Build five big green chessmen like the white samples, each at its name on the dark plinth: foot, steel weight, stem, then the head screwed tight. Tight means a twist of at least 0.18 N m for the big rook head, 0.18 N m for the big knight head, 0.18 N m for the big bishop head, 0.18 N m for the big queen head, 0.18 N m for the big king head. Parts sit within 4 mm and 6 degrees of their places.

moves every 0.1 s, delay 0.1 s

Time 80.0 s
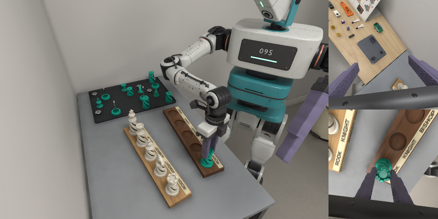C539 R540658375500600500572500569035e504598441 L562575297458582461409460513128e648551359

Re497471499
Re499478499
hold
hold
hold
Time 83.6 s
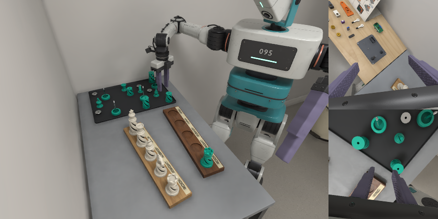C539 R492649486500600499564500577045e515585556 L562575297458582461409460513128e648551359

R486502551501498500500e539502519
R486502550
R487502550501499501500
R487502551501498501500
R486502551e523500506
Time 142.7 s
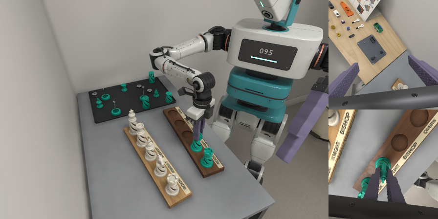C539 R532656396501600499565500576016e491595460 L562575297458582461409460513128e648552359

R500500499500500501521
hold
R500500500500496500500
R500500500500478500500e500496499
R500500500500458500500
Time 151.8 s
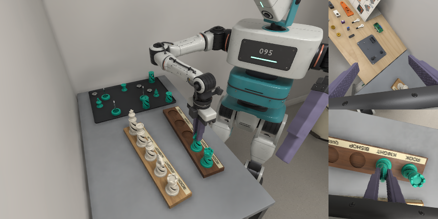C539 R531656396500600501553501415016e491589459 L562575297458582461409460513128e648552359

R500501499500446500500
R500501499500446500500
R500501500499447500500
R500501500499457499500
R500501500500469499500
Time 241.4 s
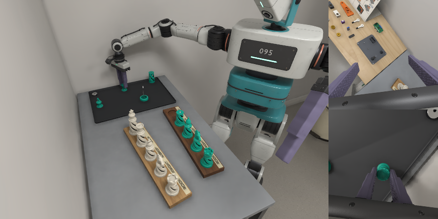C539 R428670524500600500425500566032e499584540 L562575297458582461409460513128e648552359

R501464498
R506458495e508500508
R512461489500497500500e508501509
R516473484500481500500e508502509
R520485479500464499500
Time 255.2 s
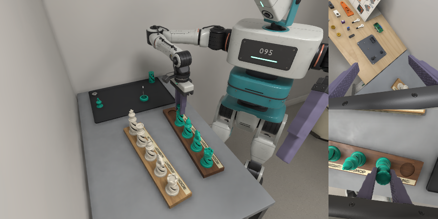C539 R515653436500600500466500594032e484584505 L562575297458582461409460513128e648551359

R500505500500559499500
R500505500500559499500
R500504501500552500500
R500502501500540500500
R500501500500525499500
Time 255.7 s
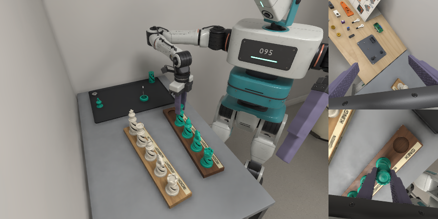C539 R515653436499600500563500578032e484585505 L562575297458582461409460513128e648551359

R500501500500511499500
R500501500500503500500
hold
hold
R500501501500500500514
R500501501500500500510
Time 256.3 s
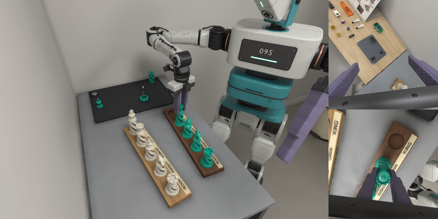C539 R515653436500600500574500567032e484585505 L562575297458582461409460513128e648551359

hold
hold
hold
hold
R500500499500487500500e499496500
R500500499500463500500
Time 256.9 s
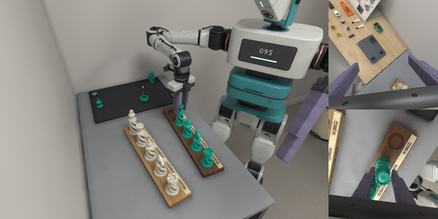C539 R515653437500600500574500567042e484585505 L562575297458582461409460513128e648551359

R500499500500447500500
R500500501500442500500
R500500500500442500500
R500500500500442500500e500498498
R500500500500441500500
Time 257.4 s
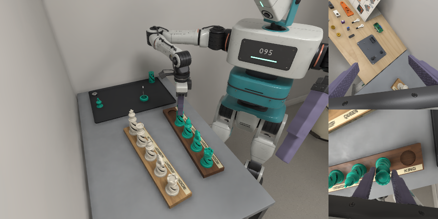C539 R515653437500600500491500600042e484585505 L562575297458582461409460513128e648551359

R500500500500441500500
R500501500500442500500
R500500500500442501500
R500500500500442501500e499497499
R500500500500442500500
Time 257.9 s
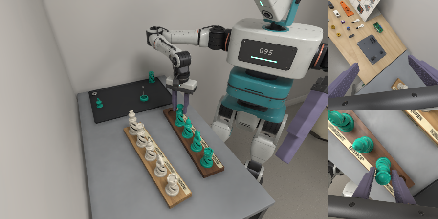C539 R515653437500600500407500536042e484585505 L562575297458582461409460513128e648551359

R500500500500442500500
R500500500500442500500
R500500500500442500500
R499500500500442501500e499497499
R499500500500442501500
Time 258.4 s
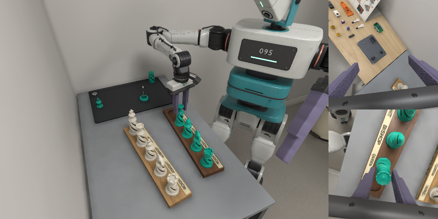C539 R515653437501600500427500432042e484585505 L562575297458582461409460513128e648551359

R500500500500441500500
R500500500500441500500
R500500500500442500500
R500500500500442500500
R500500500500442500500e499497501
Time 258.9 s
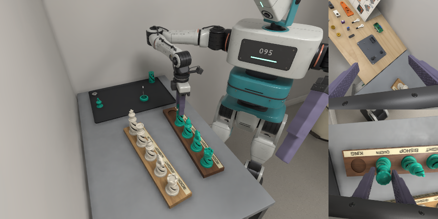C539 R515653437500600500529500404042e484585505 L562575297458582461409460513128e648551359

R500500500500442500500
R500500500500442500500
R500500500500442500500
R500500500500442500500
R500500500500455500500
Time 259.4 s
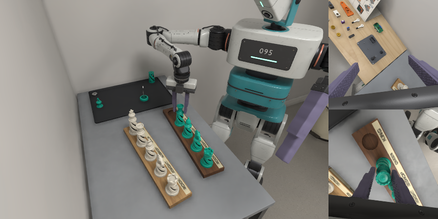C539 R515653437500600500599500484042e484584505 L562575297458582461409460513128e648551359

R500500500500479500500
R500500500500495500500
hold
hold
R500500500500500499460
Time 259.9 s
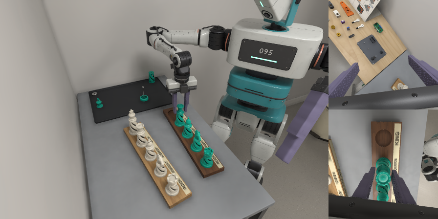C539 R515653437500600500597500525042e484585505 L562575297458582461409460513128e648551359

R500500500500500500460
R500500500500500500460
hold
hold
R500500500500500500490
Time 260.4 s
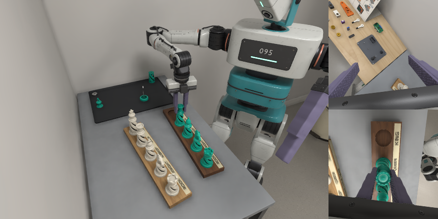C539 R515653437500600500597500525032e484585505 L562575297458582461409460513128e648551359

R500501500500507500490e499496500
R500503500500518500490
R500504500500532500500
R500504500500547500500
R500504500500556500500
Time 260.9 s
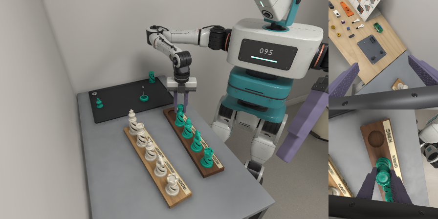C539 R515653437500600500599500489032e484584505 L562575297458582461409460513128e648551359

R500504500500558500500
R500504500500559500500e499499501
R500504500500559500500
R500504500500559500500
R500504500500559500500
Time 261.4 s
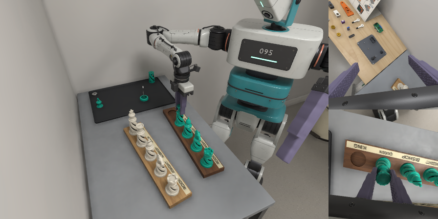C539 R515653436500600500534500406032e484584505 L562575297458582461409460513128e648551359

R499505500500559500500
R499505500500559500500
R499505501500559500500e500499501
R500505501500559500500e500498501
R500505501500560500500
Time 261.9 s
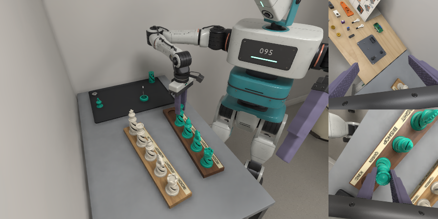C539 R515653436500600500431500428032e484585505 L562575297458582461409460513128e648551359

R500505501500560500500
R500505501500559500500
R500505501500559499500
R500505501500559499500e500499501
R500505501500559500500
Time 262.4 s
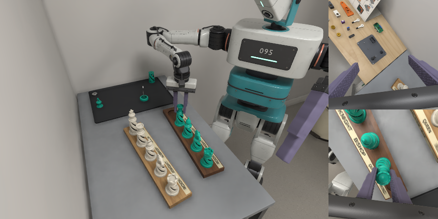C539 R515653436500600500405500532032e484585505 L562575297458582461409460513128e648551359

R500505501500559500500
R500505501500559499500
R500505501500559499500
R501505501500559500500e500500499
R501505501500559500500e500499500
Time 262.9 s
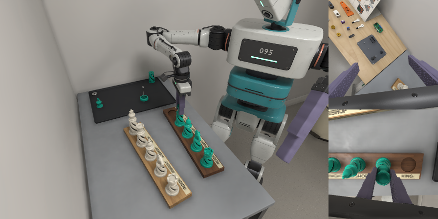C539 R515653436500600500487500599032e484585505 L562575297458582461409460513128e648551359

R500505500500559499500e500500501
R500504500500552499500
R501501500500539500500
R501500500500524500500
R500500500500511500500
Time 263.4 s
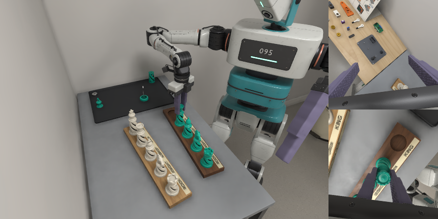C539 R515653437500600500570500571032e484585505 L562575297458582461409460513128e648551359

hold
hold
hold
R500500500500500500514
R500500500500500500510
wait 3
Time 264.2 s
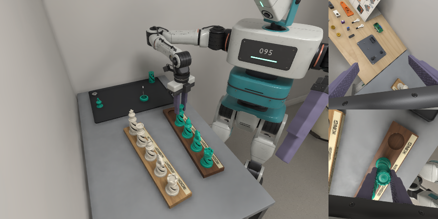C539 R515653437500600500574500567042e484585505 L562575297458582461409460513128e648551359

hold
R500500500500488500500
R500500500500466500500
R500501500500451500500
R500501500500447500500
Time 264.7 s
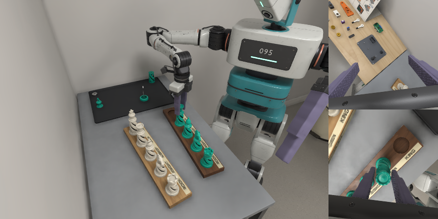C539 R515653436500600500547500588042e484585505 L562575297458582461409460513128e648551359

R500500500500446500500e499497502
R500499500500446500500
R500500500500446500500
R500500500500446500500
R500500500500447500500
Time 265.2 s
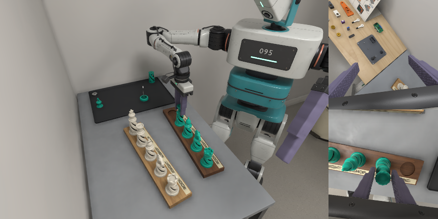C539 R515653436500600500449500586042e484585505 L562575297458582461409460513128e648551359

R500500501500447500500
R500500500500446500500e499496500
R500500500500446500500
R500500500500446501500
R500501500500446501500
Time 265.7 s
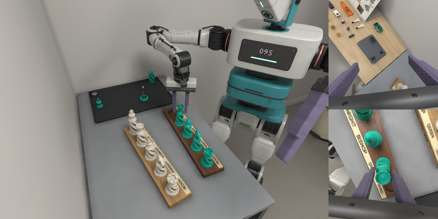C539 R515653437500600500400500501042e484584505 L562575297458582461409460513128e648551359

R500500500500459500500
R500500500500481500500
hold
hold
R500500500500500500460
R500500500500500500460
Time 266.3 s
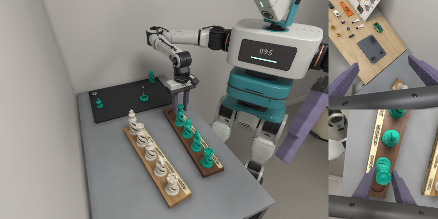C539 R515653437500600500411500454042e484585505 L562575297458582461409460513128e648551359

R500500500500500500460
R500500500500500500464
R500500500500502500500
R500502500500512500500
R500503500500524500500
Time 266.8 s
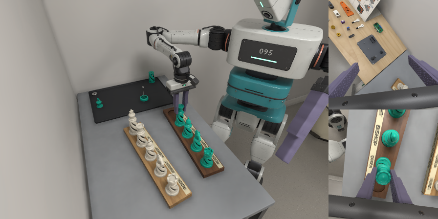C539 R515653437500600500410500457033e484585505 L562575297458582461409460513128e648551359

R500504500500537500500
R500504500500547500500e500500499
R500504500500551500500e500499499
R499504500500552500500e500499500
R499504500500553500500
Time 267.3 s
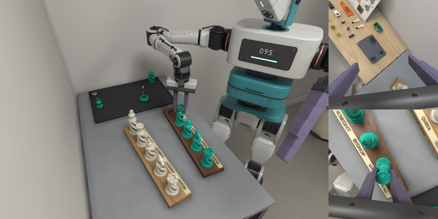C539 R515653437500600500406500534033e484585505 L562575297458582461409460513128e648551359

R499504500500553500500
R499504500500552500500
R499504500500551500500
R499502500500543500500
R499500501500531500500
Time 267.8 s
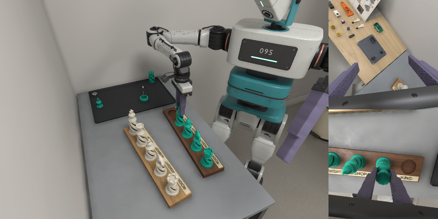C539 R515653436500600500475500597033e484585505 L562575297458582461409460513128e648551359

R500499501500517500500
hold
hold
hold
R500504500
R500508500500501500500e500500499
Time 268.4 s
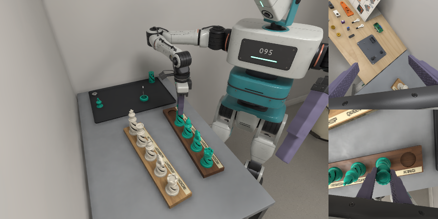C539 R515653437500600500496500600033e484586505 L562575297458582461409460513128e648551359

R500510500500503500500e500499499
R500512500500507499500
R500512500500518499500
R500512500500529500500
R500512500500534499500
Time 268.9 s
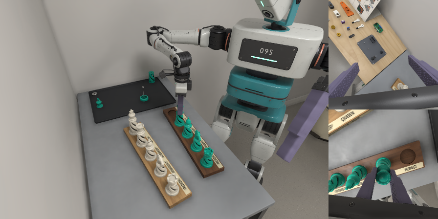C539 R515653437499600500514500599033e484585505 L562575297458582461409460513128e648551359

R500512500500536499500
R500512501500534499500
R500512502500530499500
R500512501500523499500
R500511501500516499500
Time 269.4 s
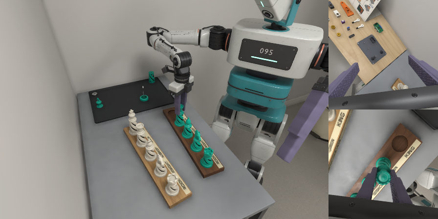C539 R515653436500600500566500575033e484586505 L562575297458582461409460513128e648551359

R500508501500509499500
R500505501
R500502501
R500501501
R500500501500501500500
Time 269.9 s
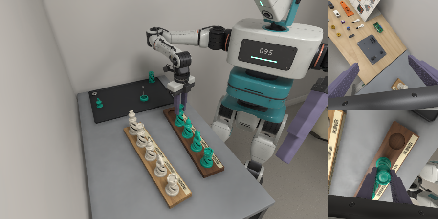C539 R515653436500600500574500568033e484586505 L562575297458582461409460513128e648551359

hold
hold
hold
R500501500500500500515
R500501500500500500510
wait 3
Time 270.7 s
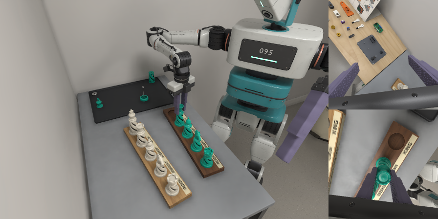C539 R515653437500600500574500567034e484586505 L562575297458582461409460513128e648551359

R500500500
R500490500
R500473501e499489499
R495465507500498500500
R486470517500496500500
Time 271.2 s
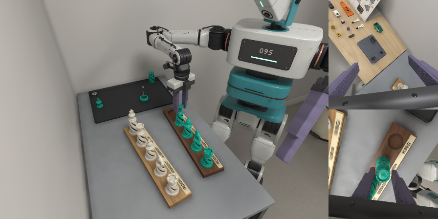C539 R515648437500600500574500567043e484584505 L562575297458582461409460513128e648551359

R477483528501494500500
R471495535501491500500
R468502539500490500500
R467504540500490500500
R467504539501490500500
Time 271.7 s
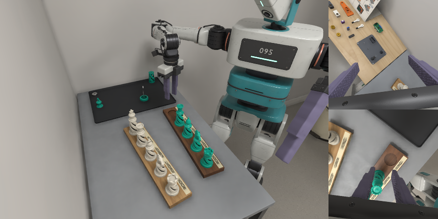C539 R502640452500600499564500577043e490582526 L562575297458582461409460513128e648551359

R467504539501490501500e523504534
R467504539500489501500e523505531
R468503540500489500500e522503527
R468503540501490500500e520500522
R468504540501490501500e518500517
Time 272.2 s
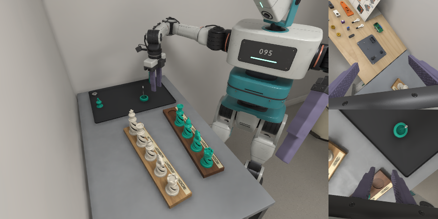C539 R483642474501600499548500588043e504584546 L562575297458582461409460513128e648551359

R468504539501490501500e516501514
R469504537501489501500e512501511
R474509531500491501500e509500508
R481517522500495501500e505500505
R489517513e502500503
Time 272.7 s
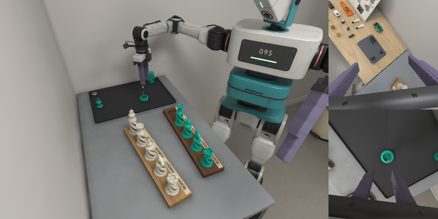C539 R466645494500600499531501595043e512584553 L562575297458582461409460513128e648552359

R496509505501499500500e501500501
hold
hold
hold
R500512499
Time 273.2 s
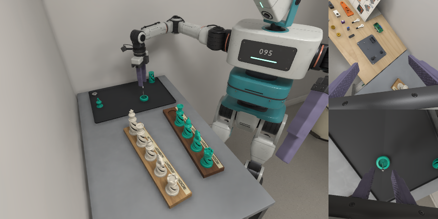C539 R463649497500600500529500596043e512584554 L562575297458582461409460513128e648552359

R501523499
R500525499
R500520499
R500512500
hold
